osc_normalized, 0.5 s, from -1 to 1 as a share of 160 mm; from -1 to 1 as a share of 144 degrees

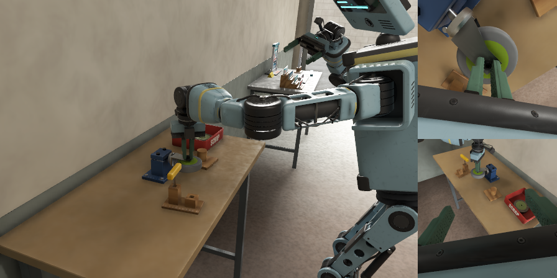R 384 -55 416, 37 83 -41, 92 -27 28, 110. L 543 444 109, 0 0 -100, -68 -74 0, 12. Base. Camera -107 1252 593, 53 -76 -38, -81 -58 3

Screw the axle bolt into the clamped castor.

[0.000, 0.000, 0.000, 0.000, 0.000, 0.000, -1.00, 0.000, 0.000, 0.000, 0.004, -0.001, -0.424, 1.00, 0.000, 0.000, 0.000]
